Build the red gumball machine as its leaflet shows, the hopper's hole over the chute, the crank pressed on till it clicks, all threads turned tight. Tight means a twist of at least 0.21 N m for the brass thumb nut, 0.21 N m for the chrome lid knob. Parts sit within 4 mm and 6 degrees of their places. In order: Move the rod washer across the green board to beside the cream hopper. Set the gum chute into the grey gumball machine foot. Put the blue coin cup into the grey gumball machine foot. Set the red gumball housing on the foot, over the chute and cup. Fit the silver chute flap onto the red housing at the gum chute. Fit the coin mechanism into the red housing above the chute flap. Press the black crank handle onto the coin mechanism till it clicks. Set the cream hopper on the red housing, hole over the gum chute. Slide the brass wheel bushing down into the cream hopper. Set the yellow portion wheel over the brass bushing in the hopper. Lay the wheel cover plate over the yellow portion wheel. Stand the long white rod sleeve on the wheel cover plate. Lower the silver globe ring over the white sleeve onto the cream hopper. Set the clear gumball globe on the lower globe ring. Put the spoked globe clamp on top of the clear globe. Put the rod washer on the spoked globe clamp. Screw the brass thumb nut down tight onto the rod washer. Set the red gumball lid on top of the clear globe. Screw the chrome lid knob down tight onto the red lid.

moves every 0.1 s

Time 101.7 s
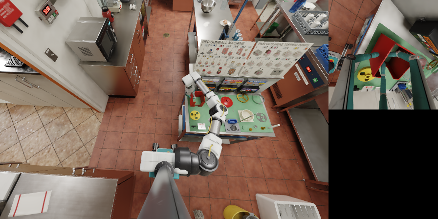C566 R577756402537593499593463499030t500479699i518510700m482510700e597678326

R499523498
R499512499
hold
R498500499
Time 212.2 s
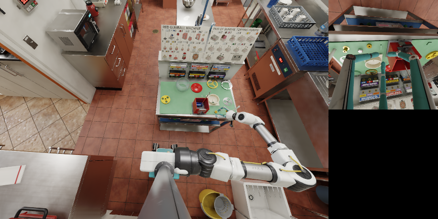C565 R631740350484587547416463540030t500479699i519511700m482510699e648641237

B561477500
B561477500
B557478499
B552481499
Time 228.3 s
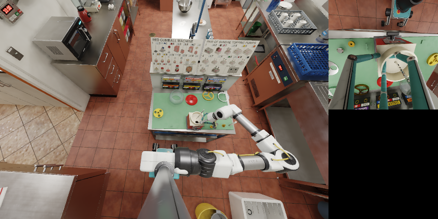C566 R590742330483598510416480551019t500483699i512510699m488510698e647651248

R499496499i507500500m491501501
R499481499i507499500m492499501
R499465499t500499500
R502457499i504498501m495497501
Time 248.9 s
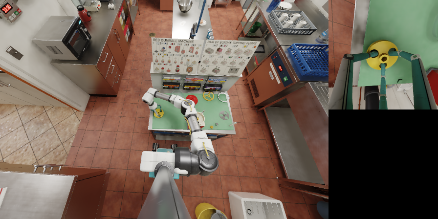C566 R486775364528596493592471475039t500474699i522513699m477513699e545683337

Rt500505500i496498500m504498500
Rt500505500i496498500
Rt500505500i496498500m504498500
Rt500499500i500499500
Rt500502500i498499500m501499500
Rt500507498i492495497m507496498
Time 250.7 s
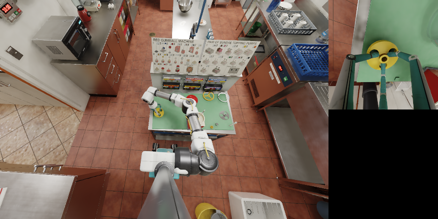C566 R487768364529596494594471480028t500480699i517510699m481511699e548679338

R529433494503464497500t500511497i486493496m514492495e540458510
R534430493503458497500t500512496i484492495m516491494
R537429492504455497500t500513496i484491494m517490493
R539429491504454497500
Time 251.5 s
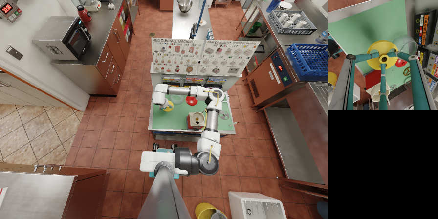C566 R511724362521593529571465561028t500480699i517510699m482511699e584648337

R552441475501467497500
R554444472500472497500
R557448470499475496500
R559451471498478497500
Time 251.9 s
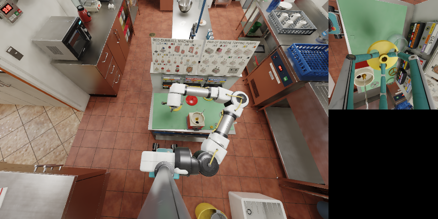C566 R528705354512592536545462581028t500480699i517510699m482510699e607637324

R561453472498480497500
R562454473497482498500
R563454474496483498500
R564454475495484498500
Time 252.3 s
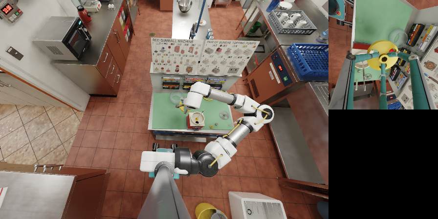C566 R547690346506593536525464590028t500480699i517510699m482510699e628634302

R564455476495484498500
R563456477495484498500
R557460479496485498500
R550467482496487498500
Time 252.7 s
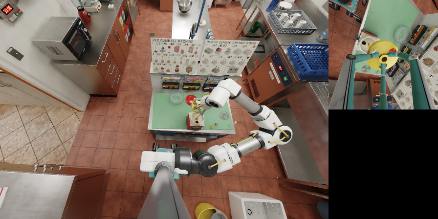C566 R567677339501595532508468594028t500480699i517510699m482510699e640637279

R536484486497491498500
R523501491498494498500
R511516495
R504524497
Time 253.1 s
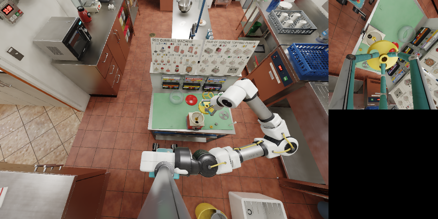C566 R577675335499596529499470596028t500480699i517510699m482510699e644640269

R500529498
R499533499
R499547499
R498562499
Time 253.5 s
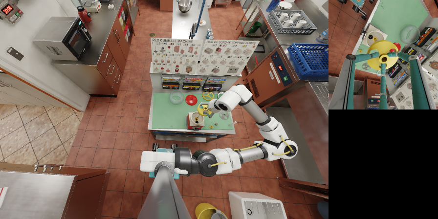C566 R578684335500596529499471596028t500480699i517510699m482510699e645644265

R498573499
R498577498
R499576498
R499571498
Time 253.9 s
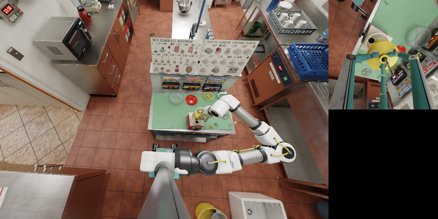C566 R578711336500596529499471596028t500480699i517510699m482510699e646649260

R499560497
R498546498
R498528498
R498513499
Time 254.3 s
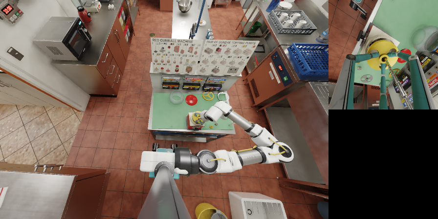C566 R578728335500596529499471596028t500480699i517510699m482510699e646652259

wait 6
R498499499
hold
hold
R498499499
R498500500499499501500
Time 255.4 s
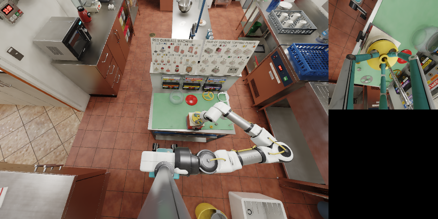C566 R578729335500596529499471596028t500480699i517510699m482510699e646652259

R498502501498499501500
R498503502498499501500
R498503501498499501500
R498503500e501497497
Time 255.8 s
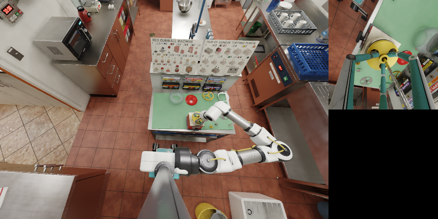C566 R578731336499596527498473596028t500480699i517510699m482510699e646653260

R498504499
R498504499t500512497i483492494m518490493
R499504499
hold
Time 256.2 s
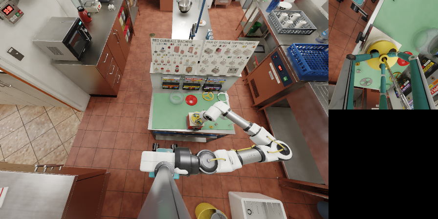C566 R577733336498596527498473596028t500480699i517510699m482510699e646653260

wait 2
R498498499
hold
R498499499
R499503499
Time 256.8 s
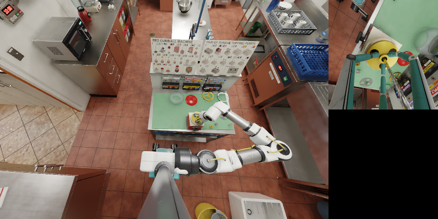C566 R578734336498596527498473596028t500480699i517510699m482510699e646653260

R499509499499499500500
R499514499
R499517499
R499513499
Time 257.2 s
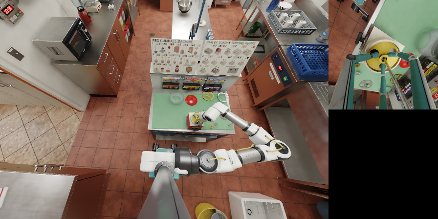C566 R578738336498597526498474597028t500480699i517510699m482510699e646654261

hold
hold
R498500499
hold
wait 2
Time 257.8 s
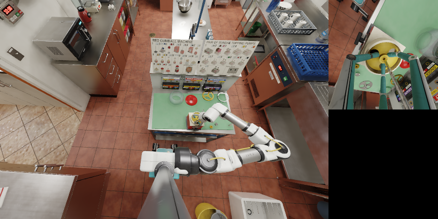C566 R578740336497597526498474596028t500480699i517510699m482510699e646654261

Rt500509497i488493496m514493495
Rt500503499i496498499m505497499
Rt500499500i501500500m499500500
Rt500499500i501501500m499501500
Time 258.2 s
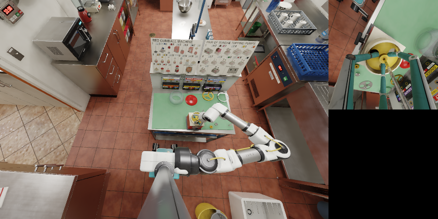C566 R578740336497597526498474596031t500478699i518511699m480511699e646654261

Rt500498500i501501500m499501500
Rt500498500i502501500m499501500
Rt500495500i505503500m496502500
Rt500495500m496503500
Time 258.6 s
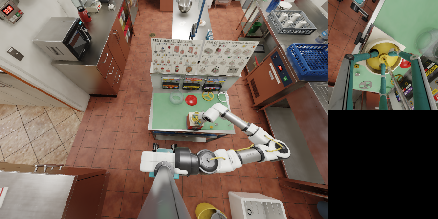C566 R578740336497597526498474596039t500474699i522513699m477513699e646654261

Rm498502500
hold
R499496498i501500500
R499482493
R500466486
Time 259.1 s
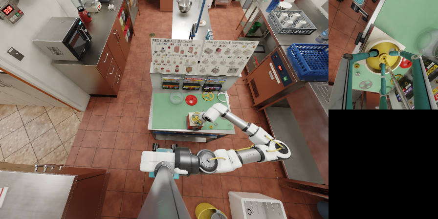C566 R578739336498597526498474597043t500472699i524514699m476514699e646654261

R500458475m499500500
R502460467
R508472466499502501500e502495453
R516484472498506502500e501498451
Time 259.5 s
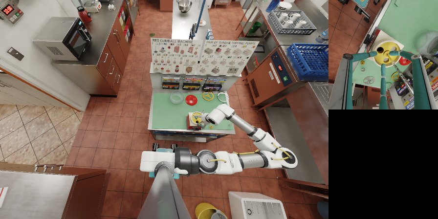C566 R579727328498596526498474596044t500472699i524514699m475514699e647651250

R533498483495513504500
R549508494493519506500t500502500i498499500m502499500
R563516501491525508500t500504500i496498500m504498500
R571521504490528508500t500504500i496498500
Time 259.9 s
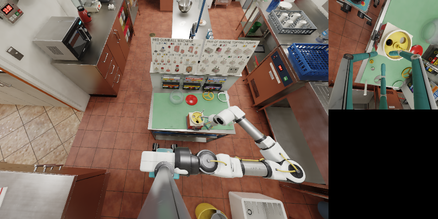C566 R593726324496598520517481597040t500474699i523513699m477513699e646649237

R574524508491530507500t500499500i499500500m500499500
R574525512491530505500t500508498i490494497m510494497
R571526518492531502500t500502500i499499500m501499500
R568528523493532499500t500506499i492495498m508496498
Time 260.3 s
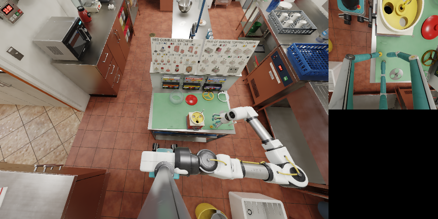C566 R616735327494599511549493587025t500480698i516509698m484509698e646648235

R564529530494534495500t500497502i504502502m497502502
R560530535495536492500t500498501i503502501
R556530541497538489500
R553531544499540486500
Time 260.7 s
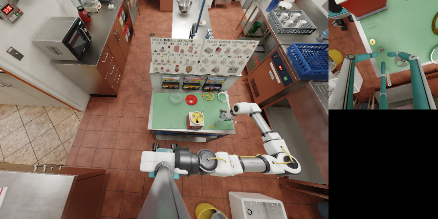C566 R637745337503600505579495562031t500478700i519511699m481511700e646651247

R551531547501541484500e496510560
R548532547503541484500e492507563
R544530545505537484500e489506560
R539530539505532485500e487510554
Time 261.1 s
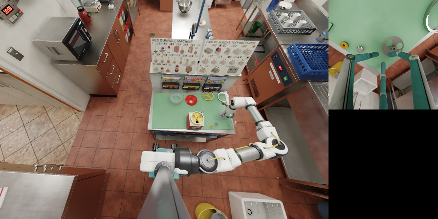C566 R655757351519598500596481521031t500478700i519511699m481511700e644655267

R529534530505525488500
R519536521504517491500
R510528511503510494500
hold
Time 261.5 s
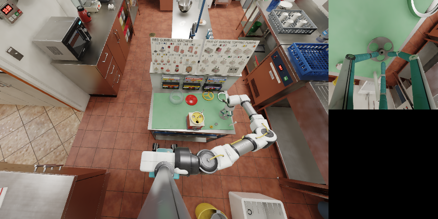C566 R664767359530595498595470498031t500478700i519511699m481511700e640659279

hold
hold
hold
R498507499
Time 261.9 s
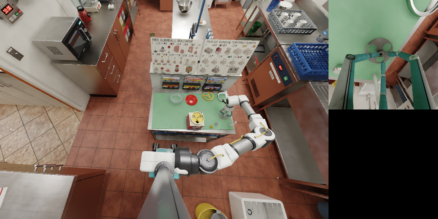C566 R665769360531595499595469496031t500478700i519511699m481511700e640660280

R498515499501500500500
R498520498
R498518499
R498512498
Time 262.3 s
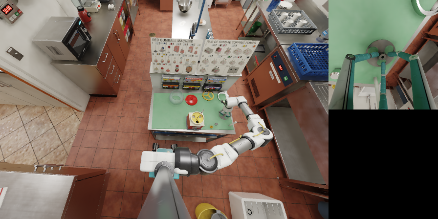C566 R664774360531595499595469496031t500478700i519511699m481511700e639662281

hold
hold
Rt500503500i498499500m503498500
Rt500505500i496498500m505497500
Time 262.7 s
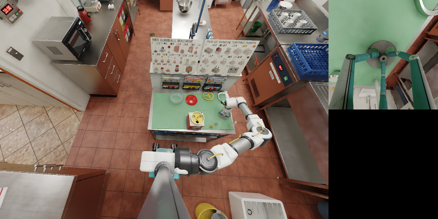C566 R664776360531595499595469496030t500479699i519511699m482511700e639662282

R499499499i496498500
Rt500505500i496498500m505497500
Rt500505500i496497500m501500500
Rt500500499i496497500
Rt500503499i497498499m505496498
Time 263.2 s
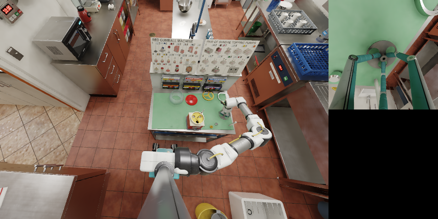C566 R664776360531595499595469496021t500483699i514508700m484509700e639662282

Rt500507498i492496497m512493496
Ri494497497m510494496
Rt500506498
Ri493496498
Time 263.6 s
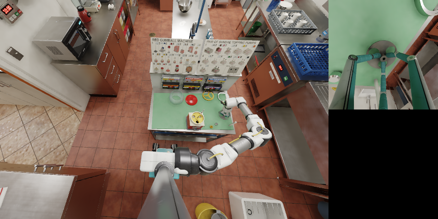C566 R664776360531595499595469496019t500485699i514508699m486509700e639662282

Ri493496498m509494497
Rt500505499
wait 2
R498485498500499500500
R496470498500497500500
R489452497500491500500
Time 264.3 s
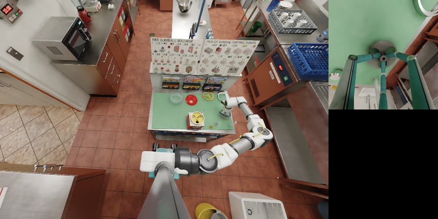C566 R664773359531595500595469497019t500484699i514508699m486508700e640661280

R481439495499485500500i492498497
R474432493499479500500
R470428492499475499500t500507498i491497497m510493497
R468427491499473499500t500508498i490496497m512493496
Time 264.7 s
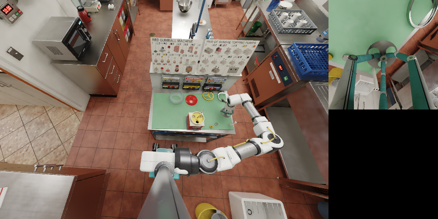C566 R657753359530595506594469516019t500484699i513508699m485508700e643655270

R467427491498472499500
R467427491498473499500
R466427491498473500500
R466427491499474500500
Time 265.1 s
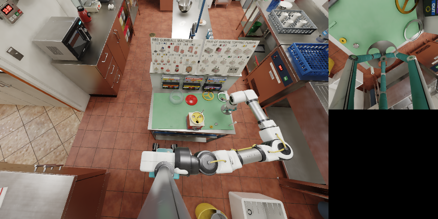C566 R648733357529595513585468541019t500485699i513508699m486508700e645651260

R465428490499474500500
R464429490499475499500
R462430489499477499500
R459432488499479499500
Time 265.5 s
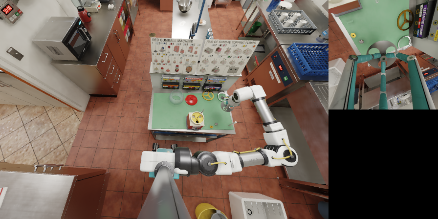C566 R635707355524595521568468566019t500485699i513508699m486508700e646648256

R456435486499481500500
R450441483499481500500e498489503
R444449480500480500500
R437461477500478500500
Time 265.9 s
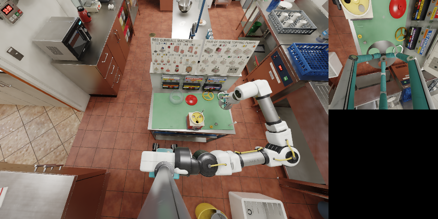C566 R620688350519595526551468580019t500485699i513508699m486508700e646645257

R432472475500476501500
R429483474499473501500
R428490474499472502500
R430495474499472502500
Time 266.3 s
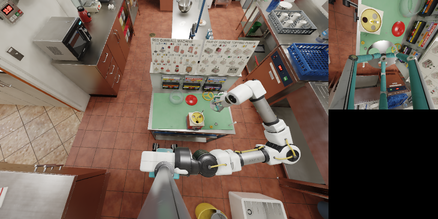C566 R601681344512595530530468590019t500485699i513508699m486508700e645643261

R434498476499474502500
R449504481499480501500
R465509487499486501500
R481509492
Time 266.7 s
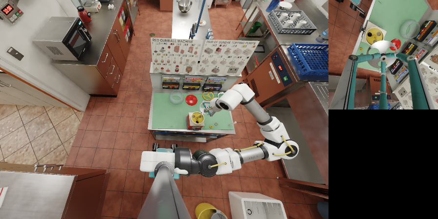C566 R580682337503595531504469595019t500485699i513508699m486508700e645642265

hold
R497502497500499501500
hold
hold
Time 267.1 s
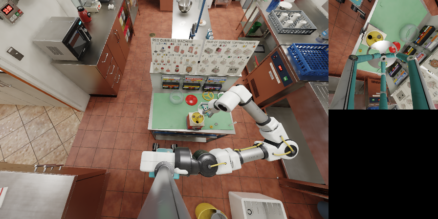C566 R578684336501595531501469595019t500485699i513508699m486508700e645642265

hold
R498499500
R498500500500501500500
R498502500
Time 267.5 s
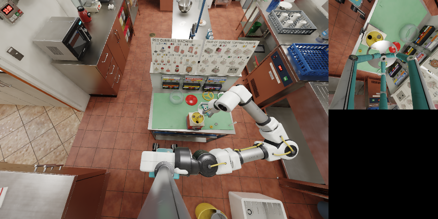C566 R578684336501595531502469595019t500485699i513508699m486508700e645643265

R498503500
R498504500500501500500
R498504499
R498505499
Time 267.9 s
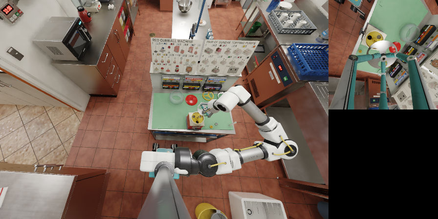C566 R578686336501595531503469595019t500485699i513508699m486508700e645643265

R498505499
R498504499
hold
hold
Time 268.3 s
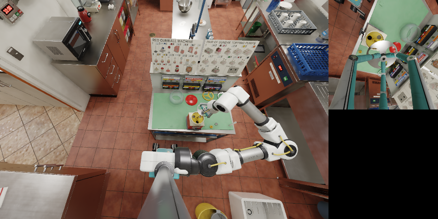C566 R578687336501595531503469595019t500485699i513508699m486508700e645643265

hold
hold
R499503498501500500500
R499509498
R499522498
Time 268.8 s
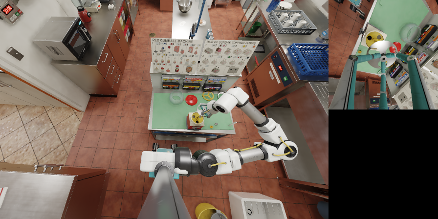C566 R578689336501595531503469595019t500485699i513508699m486508700e645644264

R499533498
R499534499
R499528498
R498516498
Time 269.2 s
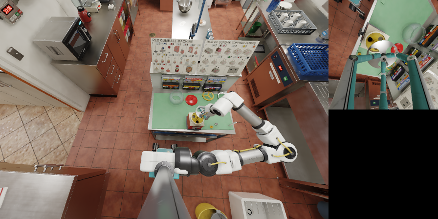C566 R578700336501595531503469595019t500485699i513508699m486509700e646646261

hold
hold
hold
R499499499
hold
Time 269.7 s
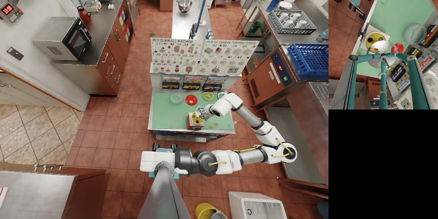C566 R578701336501595531503469595019t500485699i513508699m486509700e646647260

R499500499
R499502499
R499504499
R499505499
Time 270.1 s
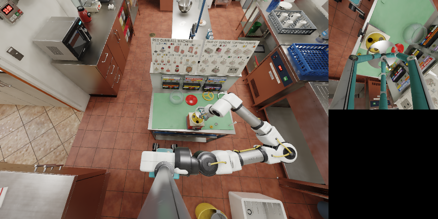C566 R578702336501595531503469595019t500485699i513508699m486509700e646647260

R499505499499500500500
hold
hold
hold
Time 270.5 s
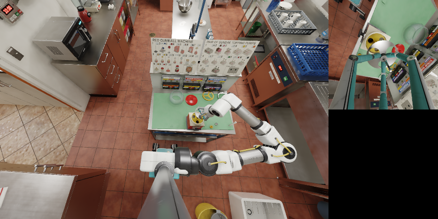C566 R578703336501595530503470595019t500485699i514508699m486509700e646647260

hold
R498503499
R498510499501500499500
R498524498
R499536498
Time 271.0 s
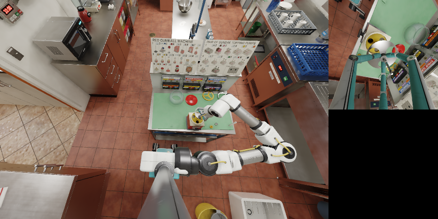C566 R578705336501595531503469595019t500485699i513508699m486509700e646648260

R499544498
R499548499
R499549499
R499548499
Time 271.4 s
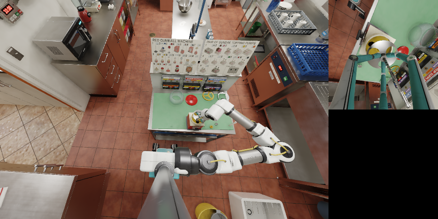C566 R578722336501595531503469595019t500485699i514508699m486509700e646651259

R499540498t499506498i490497496m512492495
R499530498
R499517499
R499508499
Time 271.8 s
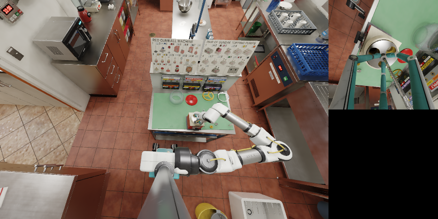C566 R578733336501595531503469595019t500485699i514509699m486508700e646653260

Re501495494
hold
hold
Ri489494497m512494496
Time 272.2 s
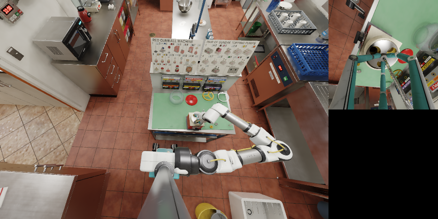C566 R578734336501595531503469595018t500485699i513510699m486507699e646652260

hold
hold
R499499499500495500500m513496496
R500499499500490500500
